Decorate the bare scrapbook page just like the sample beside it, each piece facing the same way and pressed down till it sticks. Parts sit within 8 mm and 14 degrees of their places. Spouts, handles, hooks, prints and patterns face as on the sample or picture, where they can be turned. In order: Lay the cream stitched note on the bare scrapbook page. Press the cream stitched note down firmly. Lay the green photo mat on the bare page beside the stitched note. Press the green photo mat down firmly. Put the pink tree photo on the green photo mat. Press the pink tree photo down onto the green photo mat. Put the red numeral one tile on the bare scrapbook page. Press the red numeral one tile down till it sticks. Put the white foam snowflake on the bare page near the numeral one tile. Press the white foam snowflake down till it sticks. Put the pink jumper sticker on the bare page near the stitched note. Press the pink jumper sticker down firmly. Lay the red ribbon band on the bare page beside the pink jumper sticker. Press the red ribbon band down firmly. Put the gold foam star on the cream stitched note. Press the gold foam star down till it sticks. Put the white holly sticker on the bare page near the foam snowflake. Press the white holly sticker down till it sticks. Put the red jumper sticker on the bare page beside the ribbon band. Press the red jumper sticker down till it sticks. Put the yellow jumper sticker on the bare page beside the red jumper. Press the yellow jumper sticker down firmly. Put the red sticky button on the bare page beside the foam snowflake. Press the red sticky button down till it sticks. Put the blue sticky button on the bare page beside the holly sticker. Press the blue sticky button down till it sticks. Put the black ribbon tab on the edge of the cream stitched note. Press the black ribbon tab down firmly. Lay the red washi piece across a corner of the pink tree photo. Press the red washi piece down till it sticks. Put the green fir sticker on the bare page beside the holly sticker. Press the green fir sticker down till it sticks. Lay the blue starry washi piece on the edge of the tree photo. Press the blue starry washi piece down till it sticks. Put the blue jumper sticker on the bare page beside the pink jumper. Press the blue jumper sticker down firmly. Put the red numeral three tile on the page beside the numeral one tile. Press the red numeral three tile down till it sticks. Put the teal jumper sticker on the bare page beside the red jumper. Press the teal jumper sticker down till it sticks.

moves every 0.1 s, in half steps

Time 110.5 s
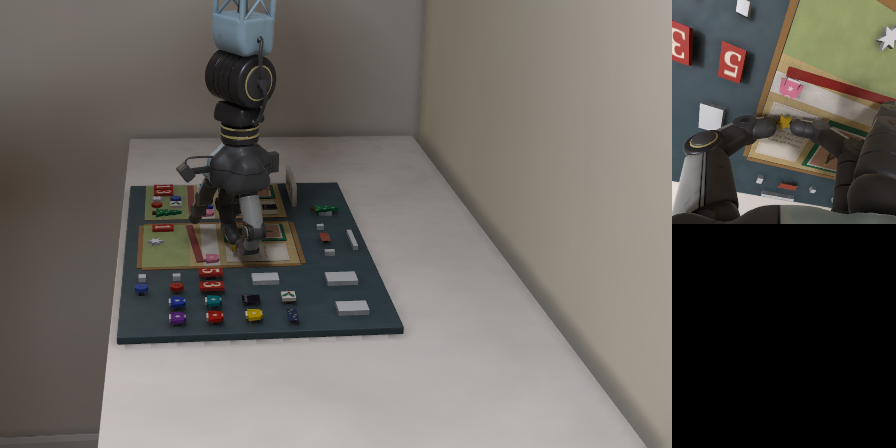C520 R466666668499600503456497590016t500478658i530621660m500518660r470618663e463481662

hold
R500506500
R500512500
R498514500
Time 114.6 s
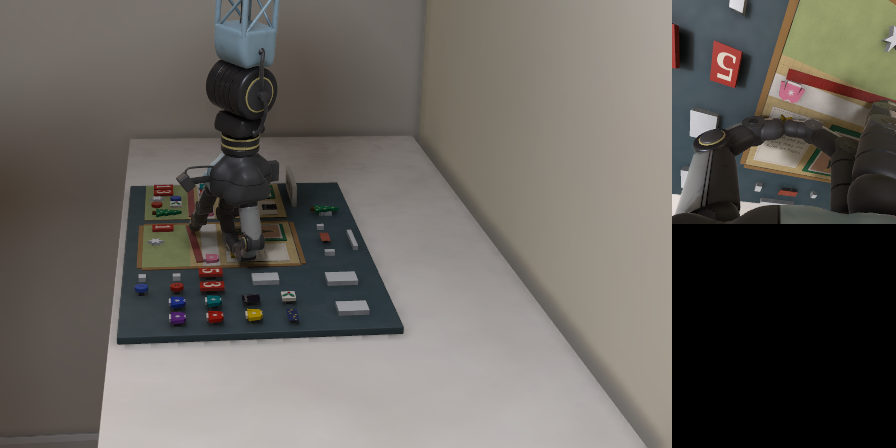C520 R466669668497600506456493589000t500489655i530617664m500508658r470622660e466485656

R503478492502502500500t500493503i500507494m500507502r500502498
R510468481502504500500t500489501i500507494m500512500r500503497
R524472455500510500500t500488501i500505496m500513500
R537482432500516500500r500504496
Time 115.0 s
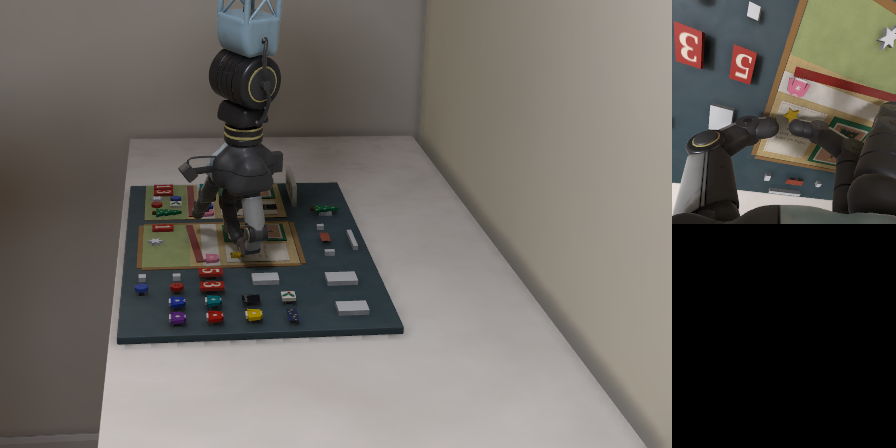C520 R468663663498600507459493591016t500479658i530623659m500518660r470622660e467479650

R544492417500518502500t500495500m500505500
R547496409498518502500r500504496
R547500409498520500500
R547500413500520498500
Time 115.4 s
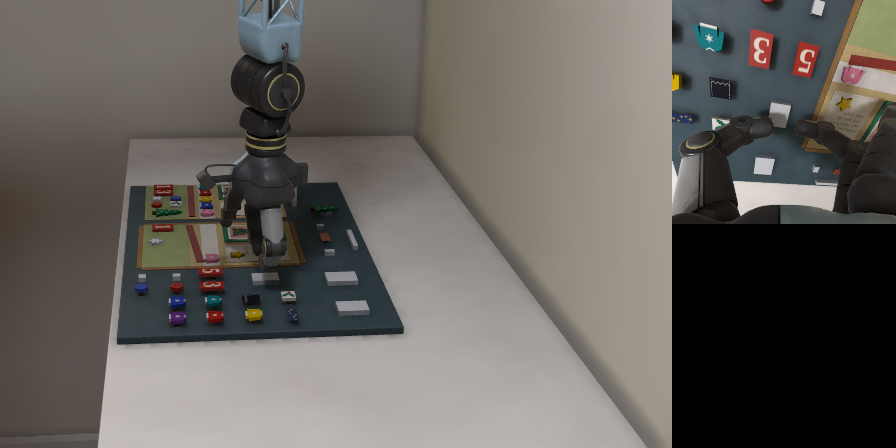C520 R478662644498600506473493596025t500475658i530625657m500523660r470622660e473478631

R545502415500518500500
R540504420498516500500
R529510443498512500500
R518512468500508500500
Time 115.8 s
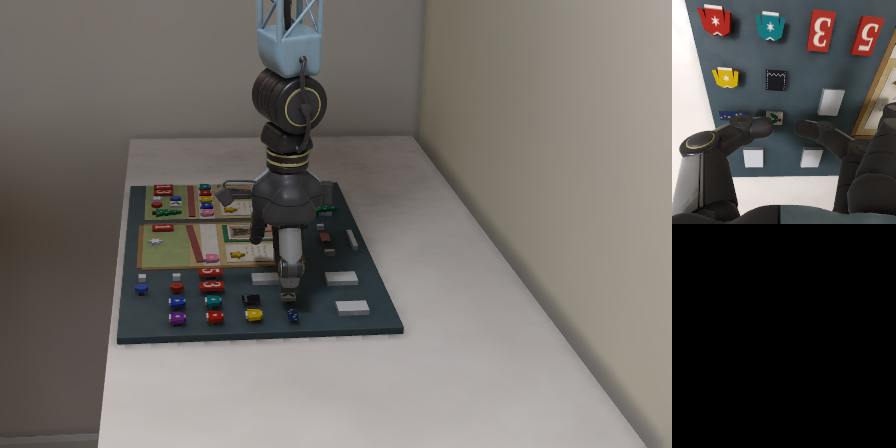C520 R487663628499600506484494599025t500475658i530625657m500523660r470622660e476480615

R510508485
hold
hold
hold
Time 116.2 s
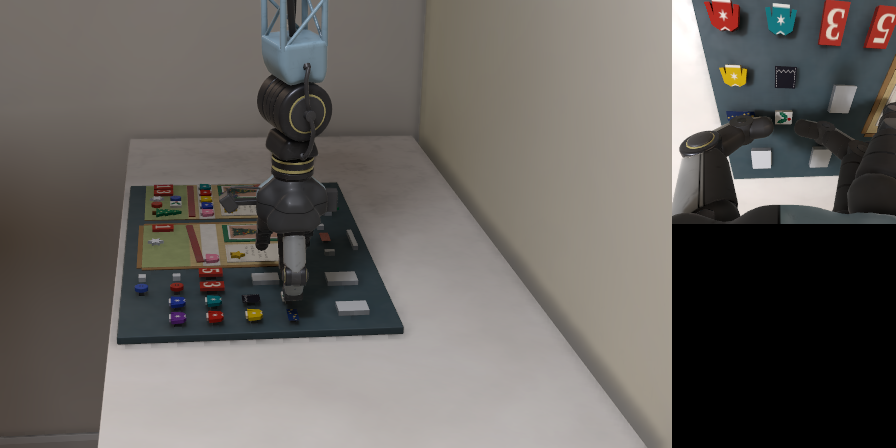C520 R488664626499600506486494599025t500475658i530625657m500523660r470622660e476481612

R498506500
R498512500
R500514500
R500512502
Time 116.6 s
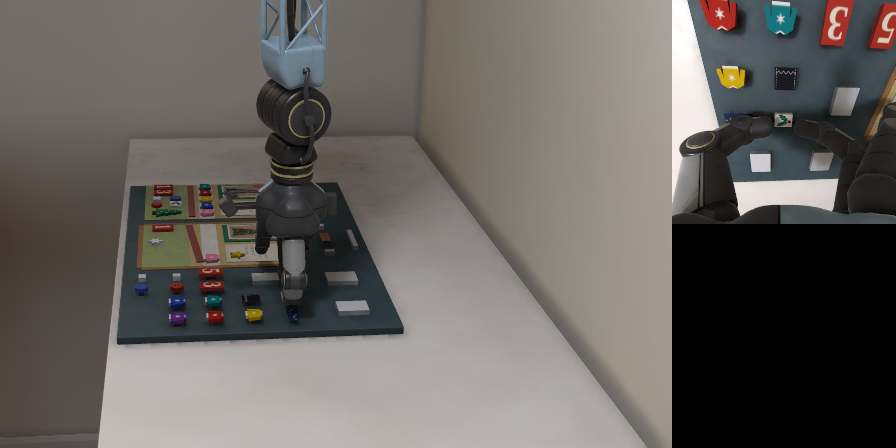C520 R488666626499600506486494599025t500475658i530625657m500523660r470622660e476483612

R500508500
hold
R500500500
Rt500503500m500498500r500503497
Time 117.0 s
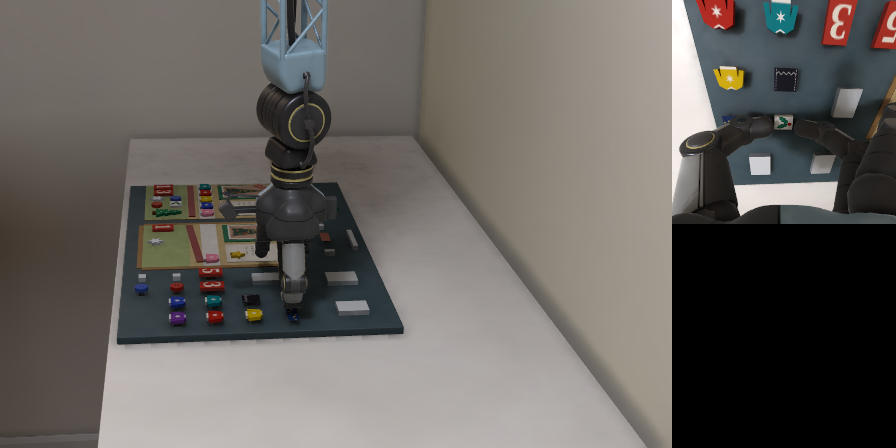C520 R488667626499600506486494599025t500475658i530625657m500523660r470622660e477484612

Rt500506500m500495500
hold
Rt500504500m500495500
Rt500498500m500495500
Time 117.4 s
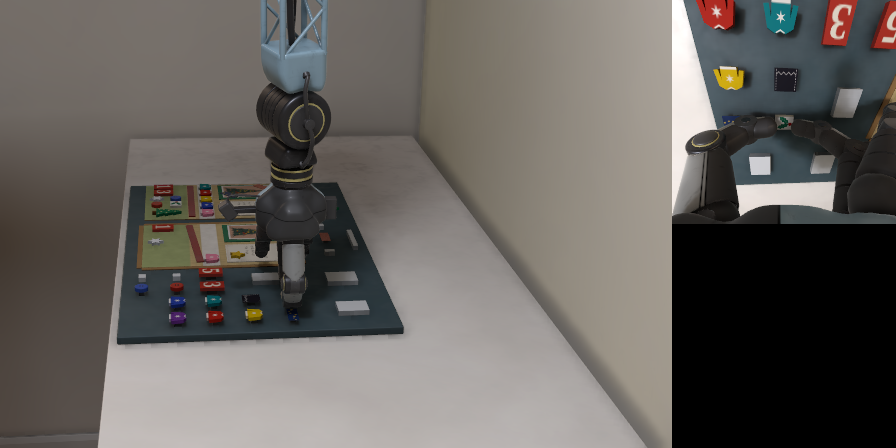C520 R488667626499600506486494599016t500479658i530625657m500519660r470621660e477484612

Rt500499499m500499499
Ri500497502m500499499r500502498
Rt500502499i500496503m500499499r500501499
Ri500495504r500501499
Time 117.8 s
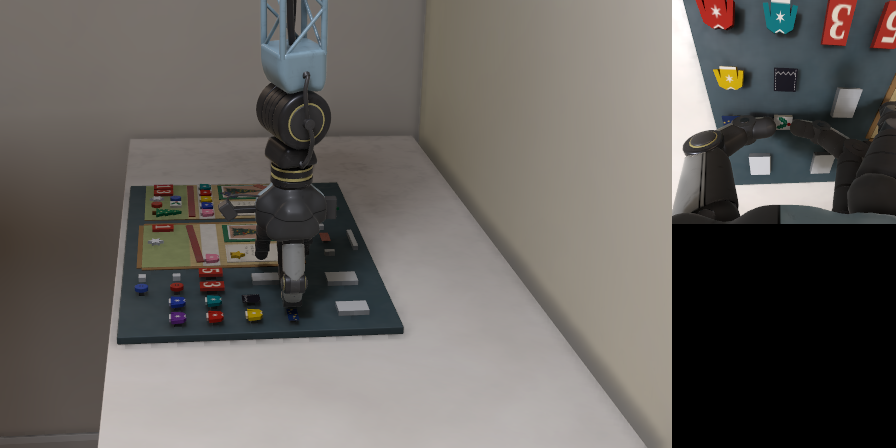C520 R488667626499600506486494599016t500478658i530621659m500518660r470619662e477484612

hold
Rr500502498
Ri500498501r500502498
R500496500i500499501
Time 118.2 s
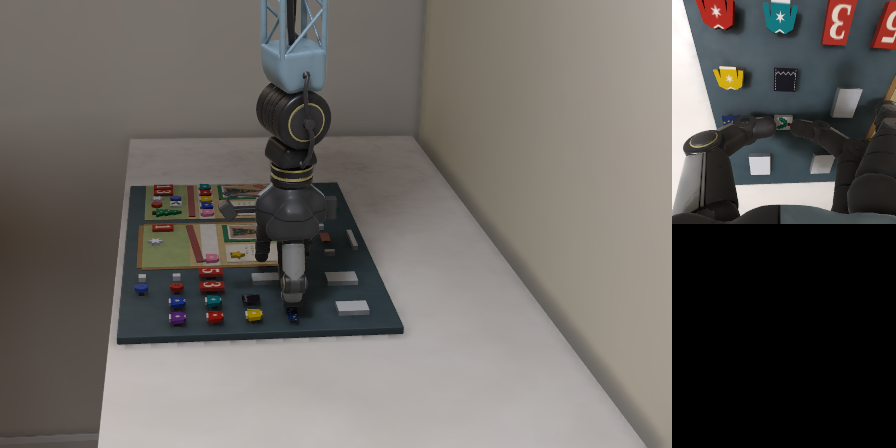C520 R488667626499600506486494599016t500478658i530618662m500518660r470617663e477484612

R500492500
R496484503
R489478511
R470480531
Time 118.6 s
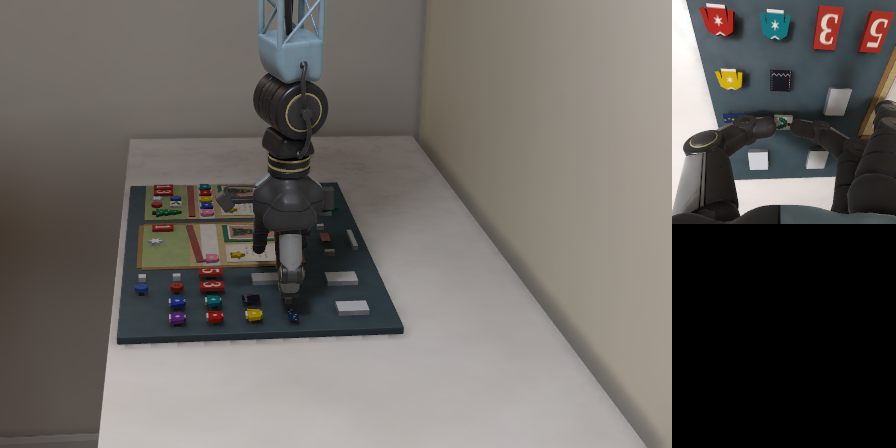C520 R487664627499600506486494599016t500478658i530618662m500518660r470617664e476481614

R452486548
R438494565
R431498572498500500500
R426500574
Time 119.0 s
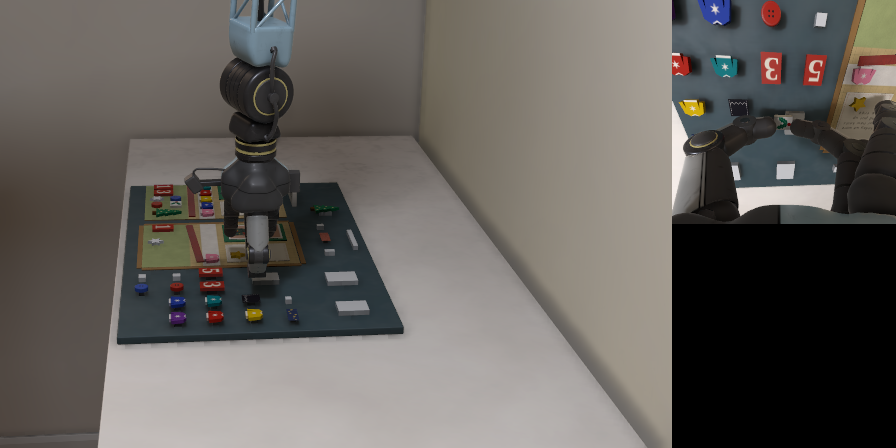C520 R472662642499600506486494599016t500478658i530618662m500518660r470617664e473478631

R426500574e474500594
R427500572e471502589
R427500572e466502593
R428500576
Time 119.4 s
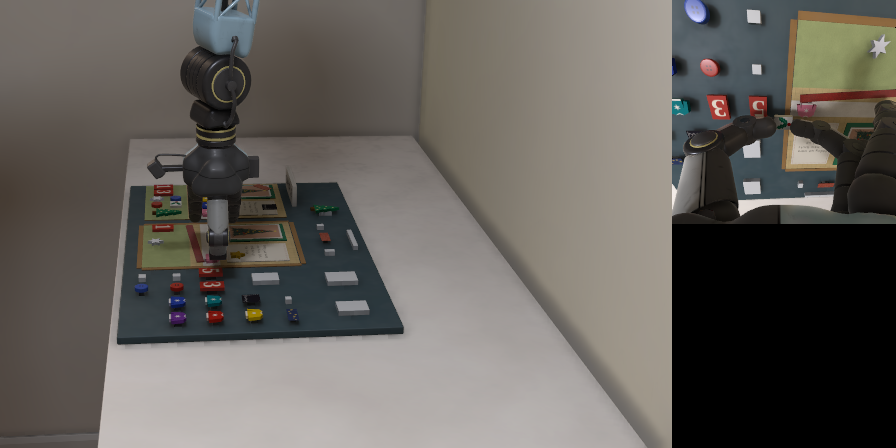C520 R456662658499600506486494599016t500478658i530618662m500518660r470617664e466478652

R428500574
R431504568
R438508561
R456516545
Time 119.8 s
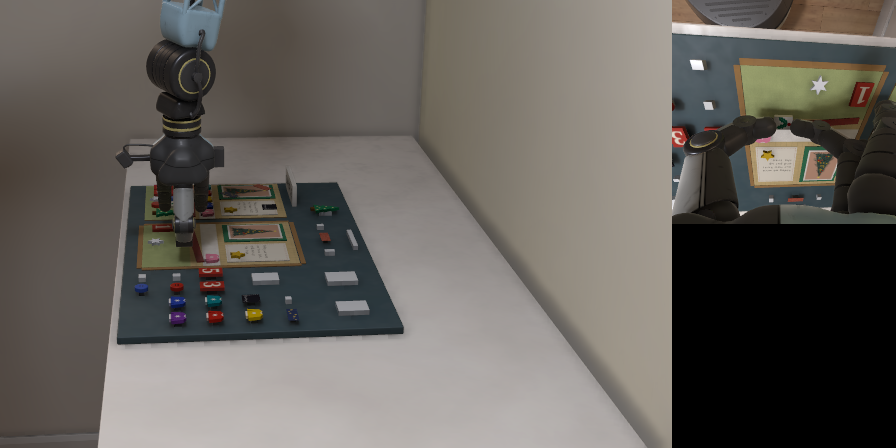C520 R442664672499600506486494599016t500478658i530618662m500518660r470617664e457480671

R474520527
R491512511
hold
hold
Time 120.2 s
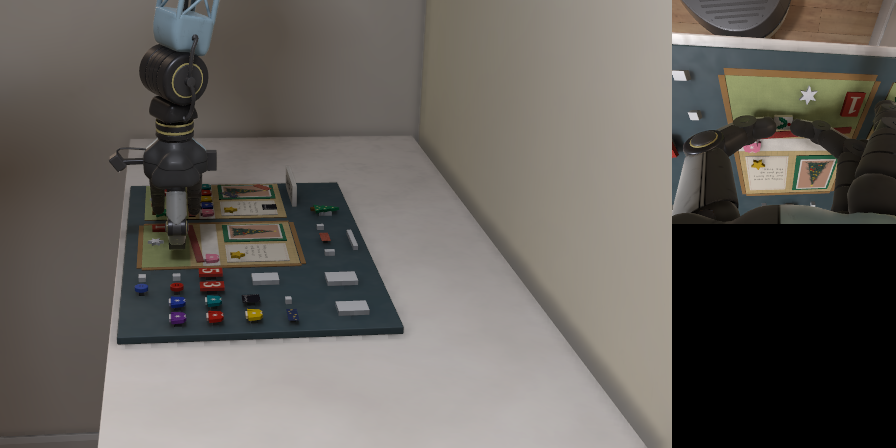C520 R440666675499600506486494599016t500478658i530618662m500518660r470617664e455482675

hold
R500506500
R500512500
R500514500
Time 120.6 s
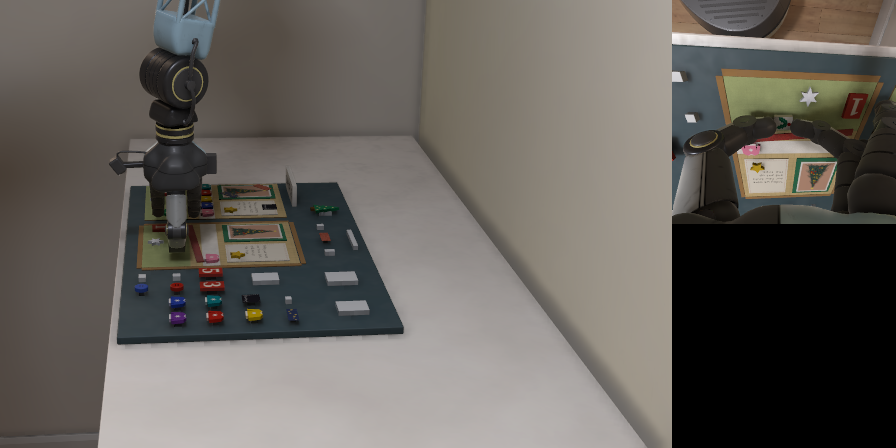C520 R440668675499600506486494599016t500478658i530618662m500518660r470617664e455484675

R500512500t500501500r500503497
Rm500499500r500501499
Rt500499500m500501500r500501500
hold
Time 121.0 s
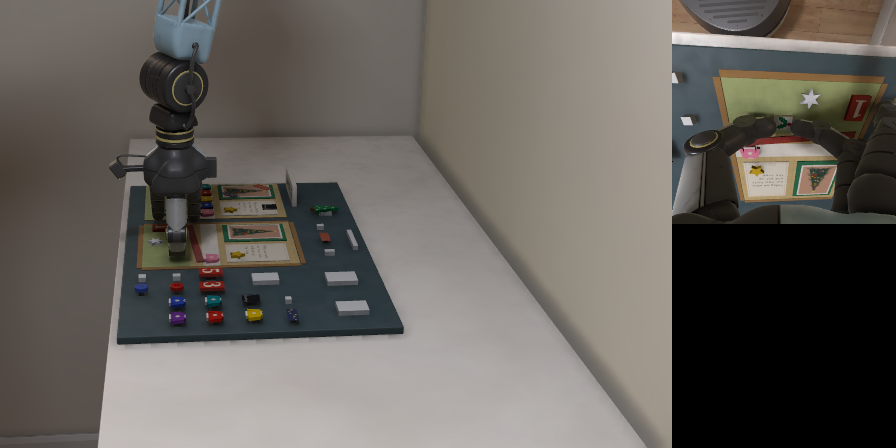C520 R440669675499600506486494599016t500478658i530618662m500518660r470615666e455485675

Rt500498500m500502500
Rt500498500i500503498m500504500r500505496
Ri500505496m500503500r500507495
Rr500506495
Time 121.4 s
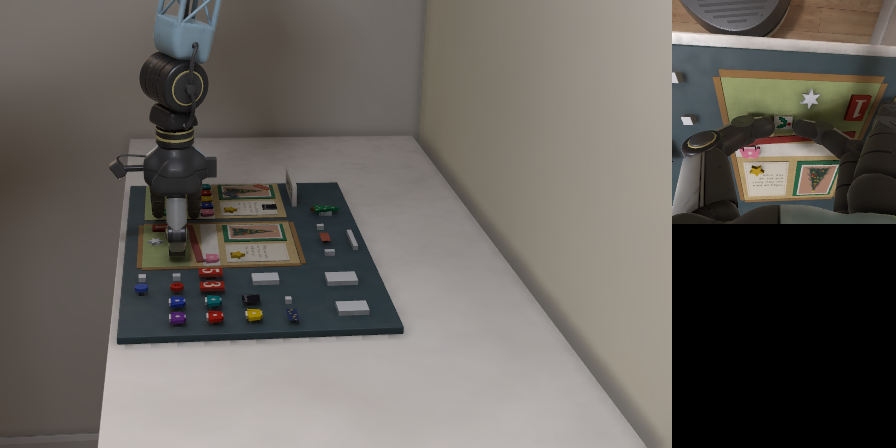C520 R440669675499600506486494599022t500476658i530622659m500521660r470622660e455485675

Ri500502498r500504496
Ri500504497
Rr500504496
Ri500503497r500503497
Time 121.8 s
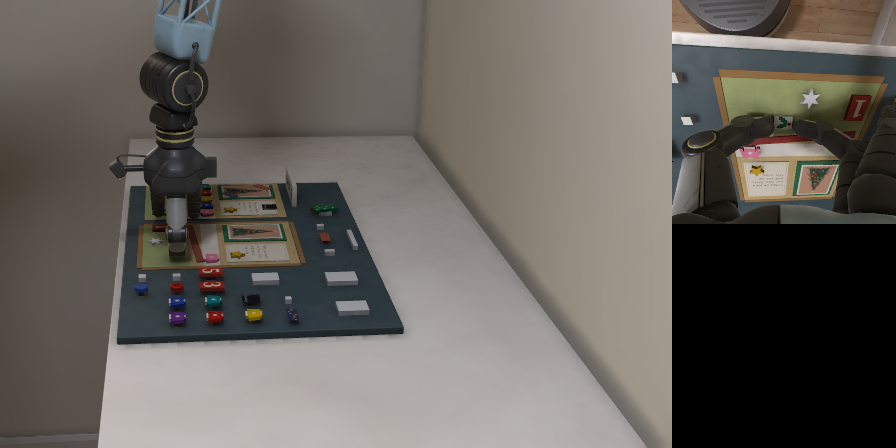C520 R440669675499600506486494599022t500476658i530624658m500522660r470620661e455485675

hold
Rr500503497
R500496500r500503497
R500492500t500502500m500498500r500506495
R500490500502500500500t500505500m500495500
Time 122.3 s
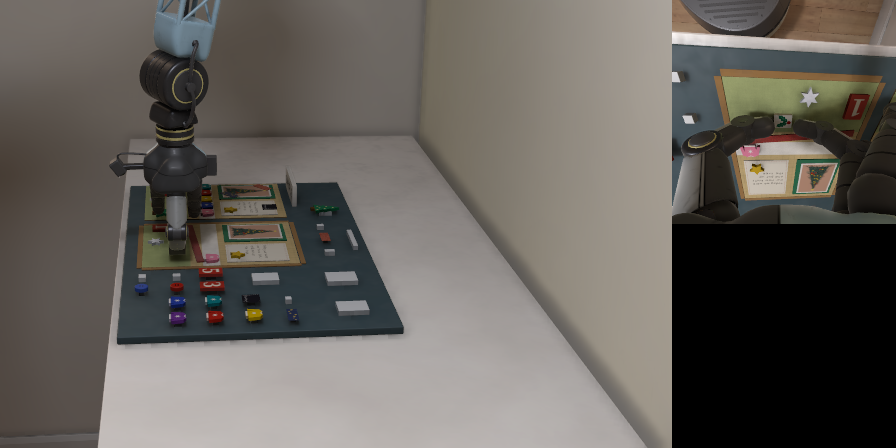C520 R440668675499600506486494599021t500477658i530625657m500521660r470620661e455484675

R502492500504500500500m500495500
Rt500504500m500495500r500503497
R500500498t500503500m500495500
R498502500t500503500m500495500
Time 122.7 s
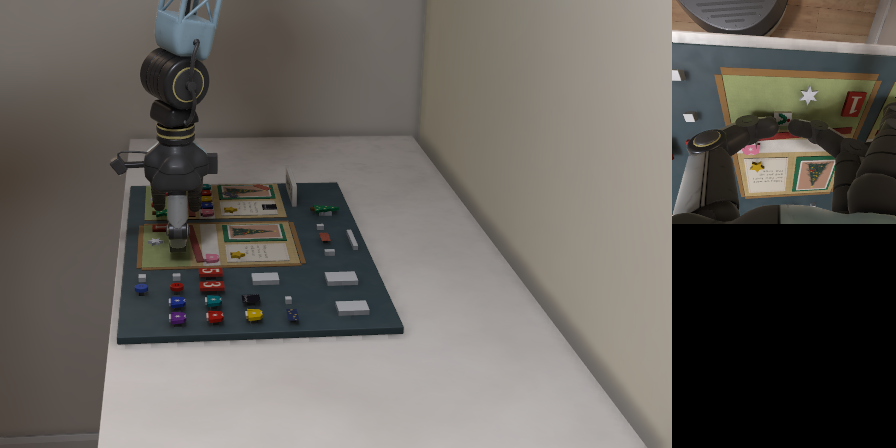C520 R441667675499600508486492599011t500481658i530625657m500515660r470623659e456484673

Rt500504500m500495500
R500502498t500504500m500495500
R500504498t500504500m500495500
Rt500505500m500496500
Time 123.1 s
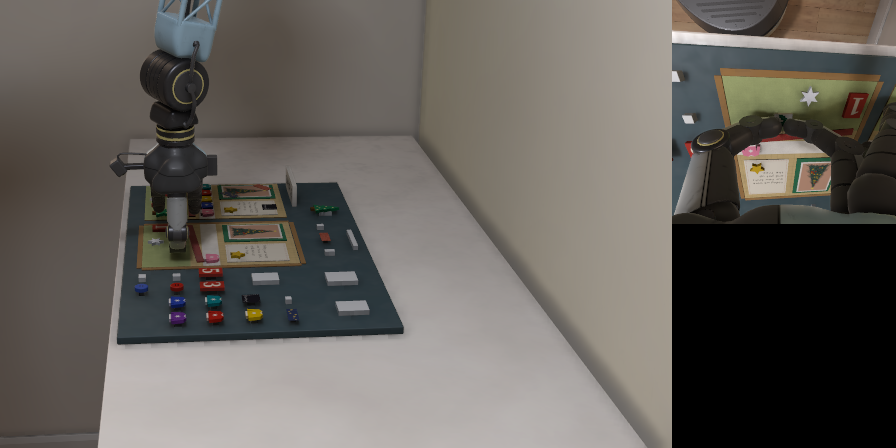C520 R441668675499600508486492599000t500485659i530625657m500509660r470621660e457484673

R500502500
R500508500t500505500
R500516498t500500499i500499501m500498499r500503498
R500520500i500497502r500502498
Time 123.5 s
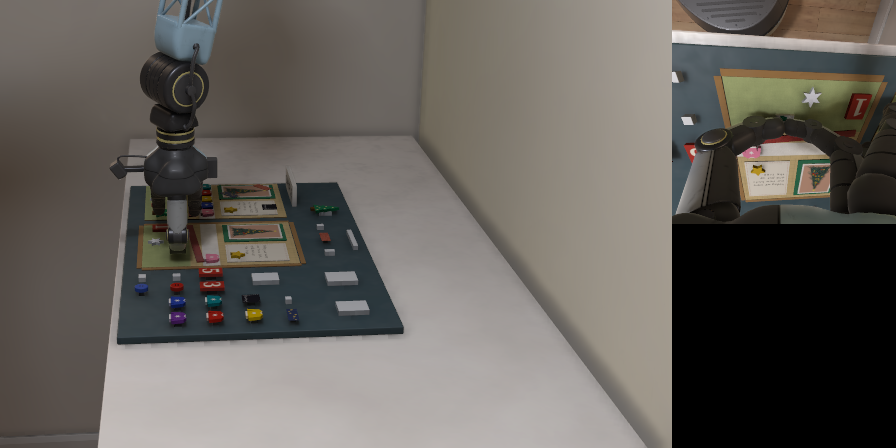C520 R441669674499600507486493599000t500489657i530625657m500508660r470622659e457485673

R500526502t500499500i500497503r500501499
R500526500t500499502i500497502r500498501
Ri500498502r500498502
Rr500498502
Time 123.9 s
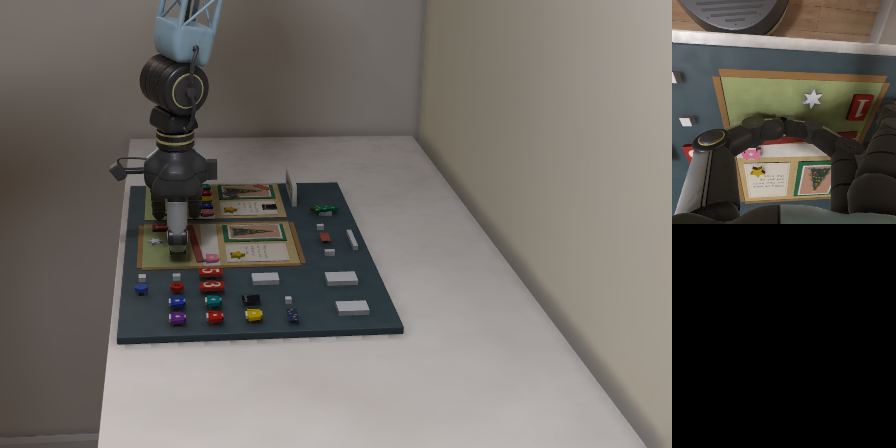C520 R441669674499600507486493599000t500489654i530621660m500508658r470622659e457486673

hold
R500520502
R500508502t500498503i500500499m500500502r500500499
R500492502t500497503i500502498m500503502r500503497
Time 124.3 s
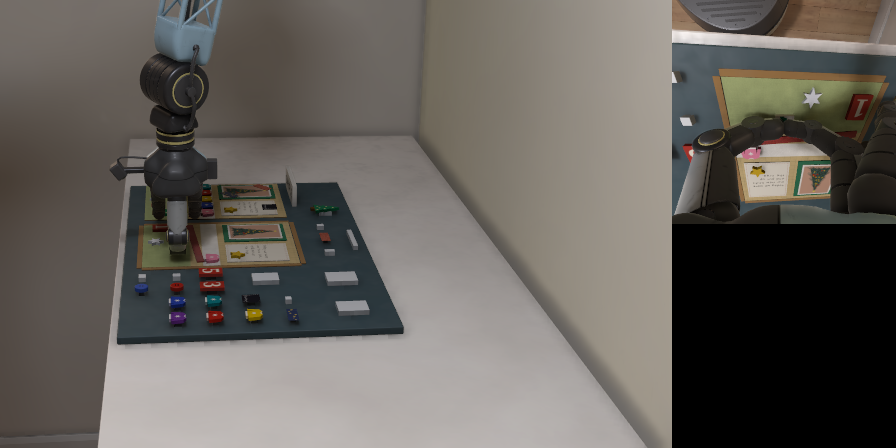C520 R441669674499600507486493599000t500488655i530620661m500508658r470620661e456486673

R503476492t500492503i500504496m500509502r500504496
R507466477t500489503i500504497m500512501r500504497
R516470450t500488502m500513501
R526482423t500489501m500511500e539484426
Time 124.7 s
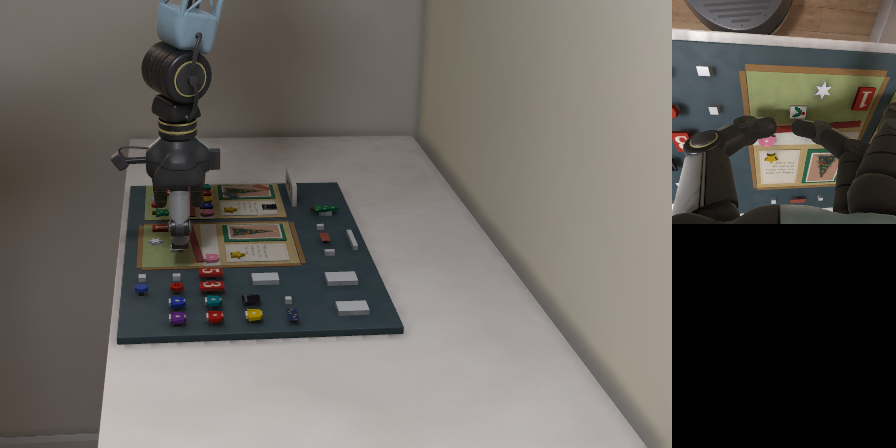C520 R442664669499600507486493599017t500479658i530625657m500519660r470625657e459480668

R529492409e545496413
R530496403e544500409
R530500401t500498500e540500408
R533500399498500500500e533502409
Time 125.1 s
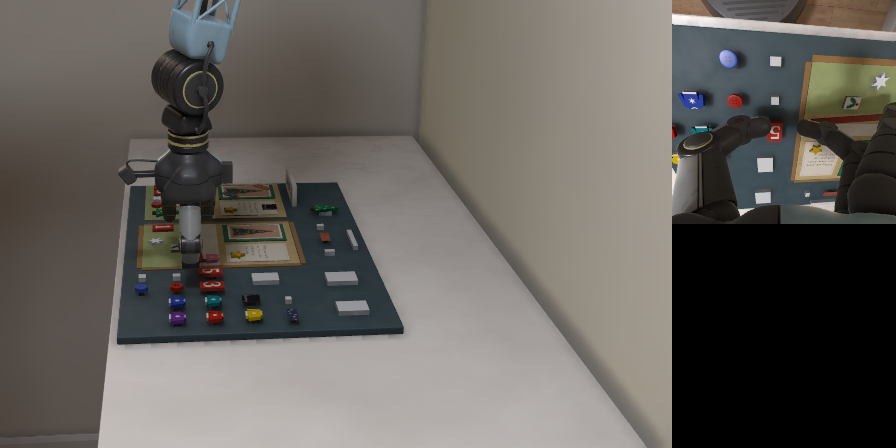C520 R450662646499600507486493599031t500472658i530625657m500526660r470625657e468480649

R533500399e530502407
R532500401e528496403
R530500401e522500400
R532502401e518498401
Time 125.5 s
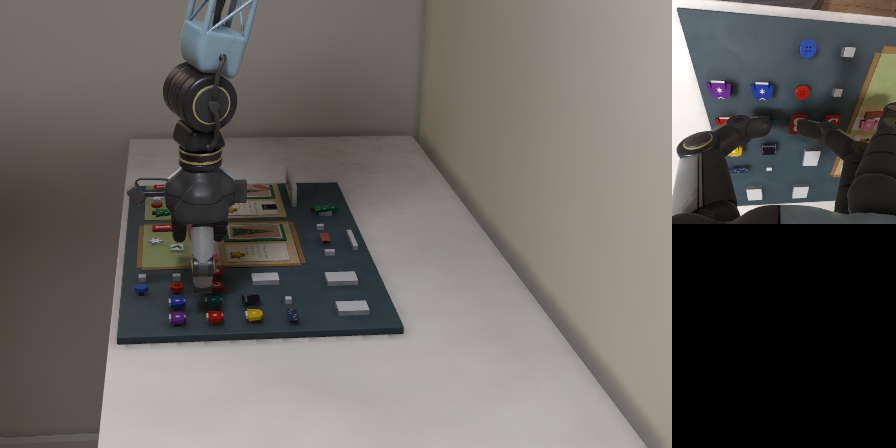C520 R456662627499600507486493599032t500471658i530625657m500526660r470625657e474479627

R530502407e512502403
R526504417498500500500e509500414
R520508438e505504440
R513510461
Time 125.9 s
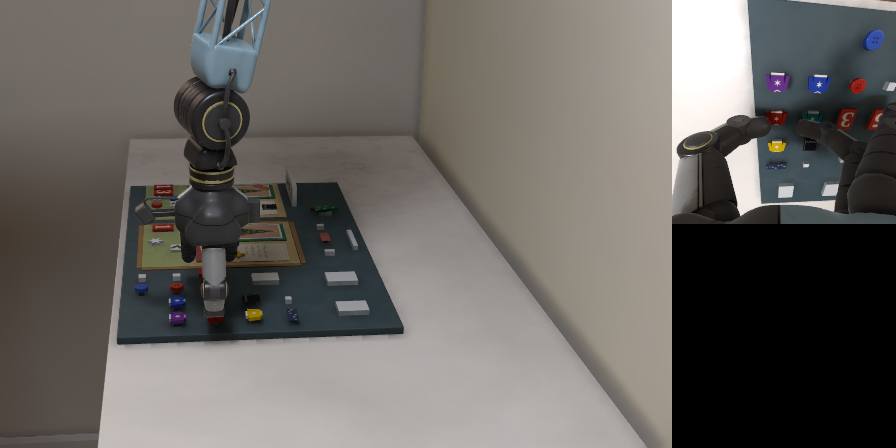C520 R462664608499600506485494599032t500471658i530625657m500526660r470625657e476480609

R504508482
R503502494
hold
hold
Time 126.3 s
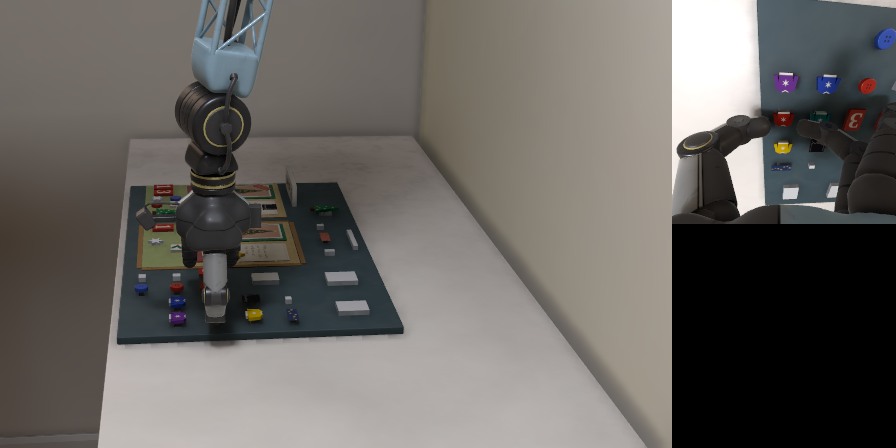C520 R462664606499600506485494599032t500471658i530625657m500526660r470625657e476481606

R502508502
R504514502
R502516502
R500514500
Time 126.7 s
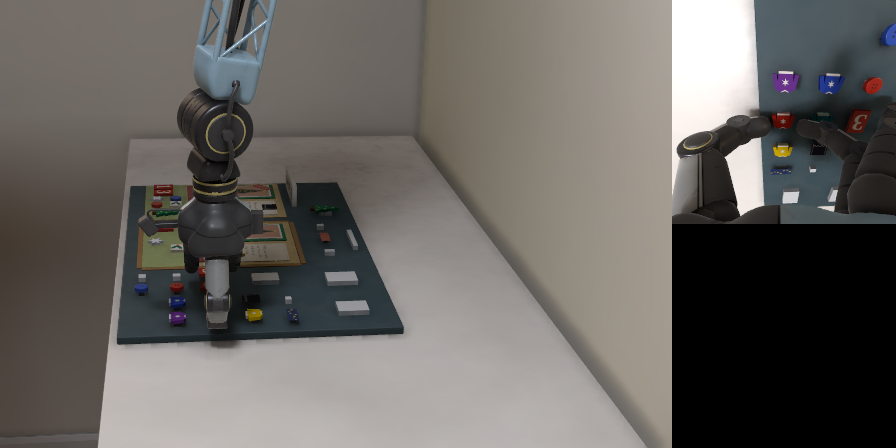C520 R463667607499600506486494599032t500471658i530625657m500526660r470625657e477483607

hold
R500502500
Rt500503500m500498500
Rt500506500m500495500
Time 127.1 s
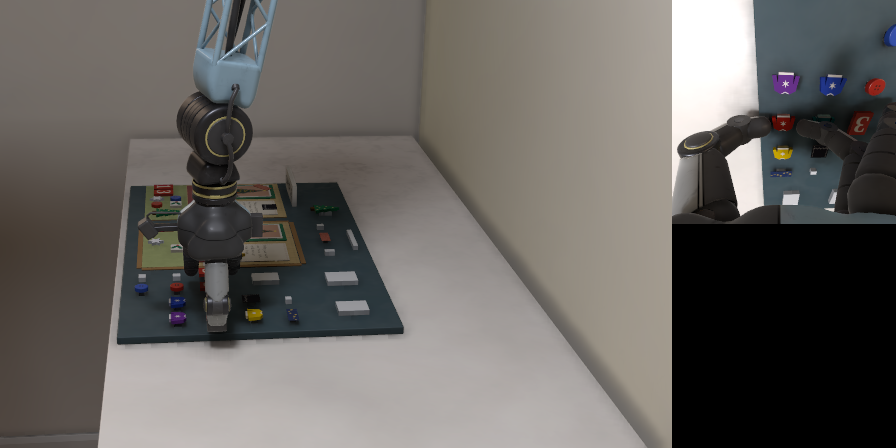C520 R463668607499600506486494599029t500473658i530625657m500525660r470625657e477484607

hold
Rm500495500
Rt500499499m500499499
Rt500500499i500497502m500498499r500498502
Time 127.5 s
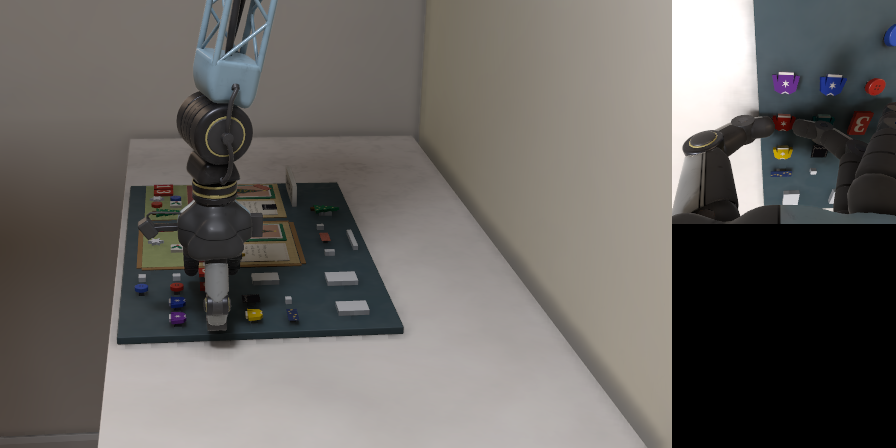C520 R463668607499600506486494599022t500476658i530625657m500521660r470625657e477484607

Ri500496504m500498499r500496503
Ri500494505r500495504
Ri500493506m500498500r500496503
Rt500501500i500495504r500494505
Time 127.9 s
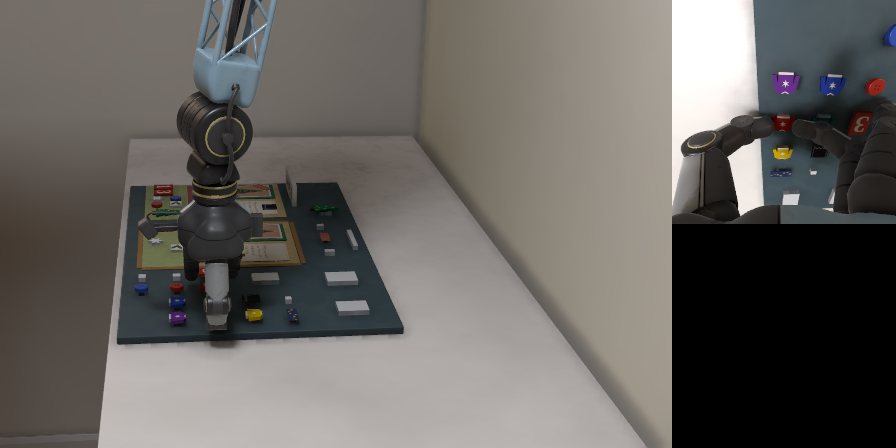C520 R463668607499600506486494599021t500476658i530617663m500520660r470619661e477484607

Rt500502499i500497503r500494505
Rm500498499
R500496500r500498501
R500492500i500501499
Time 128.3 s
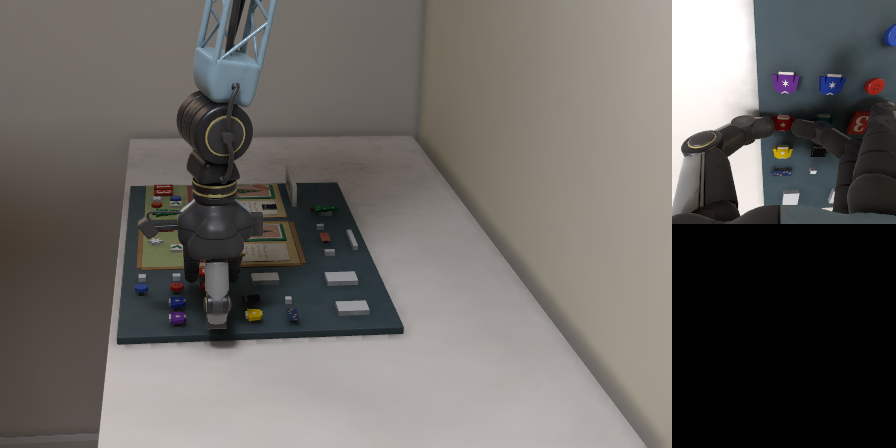C520 R463667607499600506486494599020t500476657i530616665m500520659r470614666e477484607

R499482506
R498476518i500501499r500499500
R492480547t500501500i500499501
R488486577i500498502
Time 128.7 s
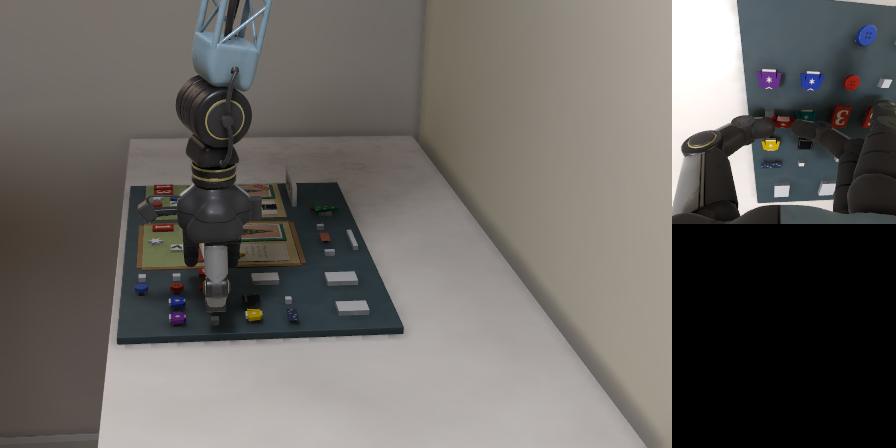C520 R462663614499600506486494599019t500477657i530616664m500519659r470612666e476480612

R488492597i500499501
R485498607i500502498m500498500
R485500609
R484500609t500502500
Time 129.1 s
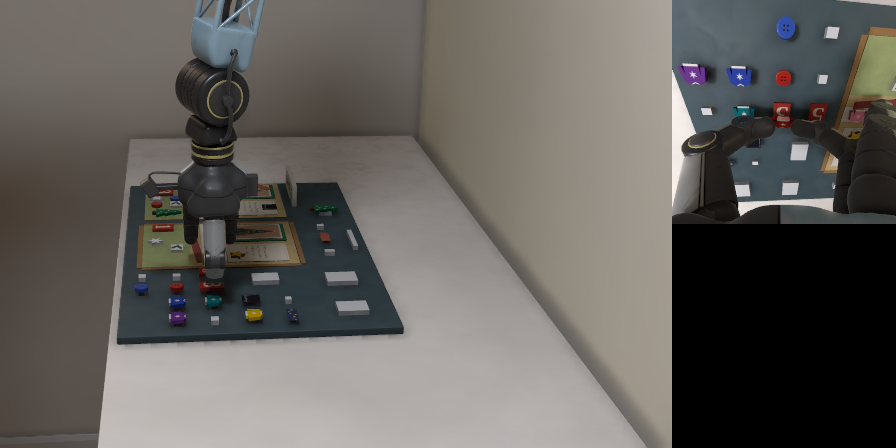C520 R459662634499600506486494599019t500477658i530615665m500519660r470612666e472479634

R485500609m500498499
R485500609
R487500609
R487500607
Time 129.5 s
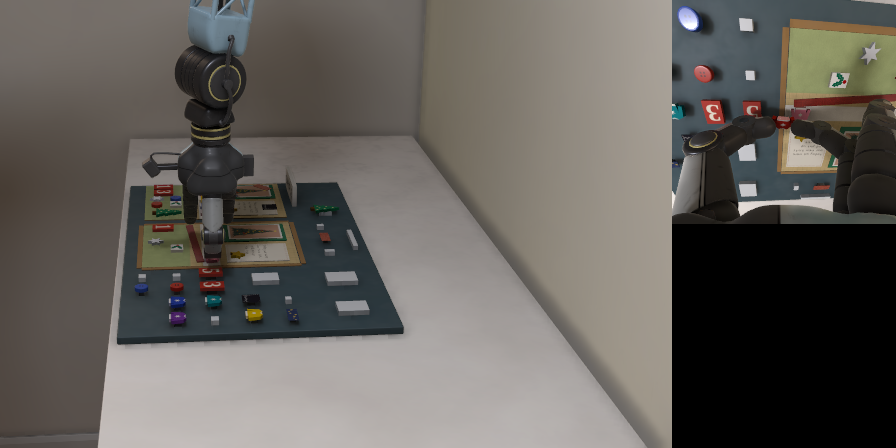C520 R456662658499600506486494599018t500477658i530613666m500519660r470612666e465478655

R487500607
R487500607
R485502603
R487508593
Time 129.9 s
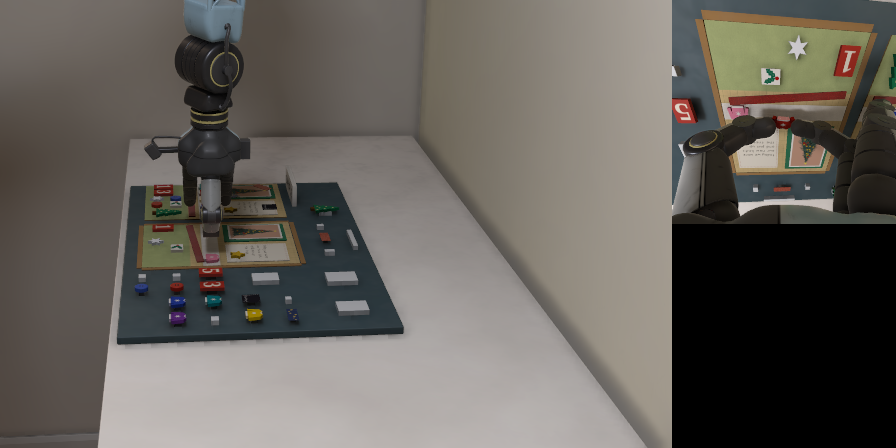C520 R453663684499600506486494599018t500478658i530613666m500519660r470612666e456478673

R492516567
R495520540
R498512516
R500504504
